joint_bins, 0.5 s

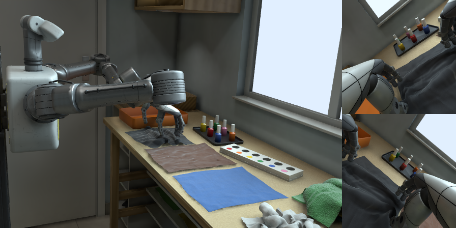R joints 92 56 -90 133 53 -79 103, 577 -86 51, 0 0 -100, 100 1 0, 51, tips 14 20 134, 27 91 137, 6 85 137, -11 87 133. L joints 83 57 -79 135 53 -86 99, 574 103 52, -1 0 -100, -100 -1 1, 52, tips 14 -20 134, 27 -91 137, 6 -85 136, -11 -87 133. Torso joints 529. Base. Camera -28 -1441 517, 40 88 -25, 92 -40 5

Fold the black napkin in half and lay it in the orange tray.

127 127 127 129 126 127 130 181 128 127 129 127 127 128 128 128 128 128 128 128 127 127 127 129 126 127 130 184 128 129 128 128 129 128 128 127 128 128 128 128 128 128 128 128
